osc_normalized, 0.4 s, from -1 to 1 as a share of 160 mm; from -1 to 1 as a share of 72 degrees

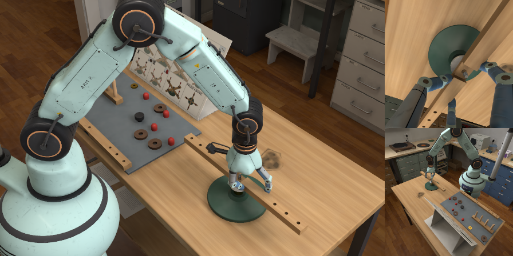R 269 -391 91, 2 0 -100, 96 -26 2, 74, tips 0 -1 144, 54 40 146, -54 40 146. Base. Camera -504 -771 1039, 62 44 -65, 57 -82 -1

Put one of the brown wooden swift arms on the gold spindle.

[-0.002, 0.003, -0.044, 0.000, 0.000, 0.000, -0.06, 0.000, 0.000, 0.000, 0.000, 0.000, 0.000, 0.000, 0.000, 0.000, 0.000, 0.000, 0.000]
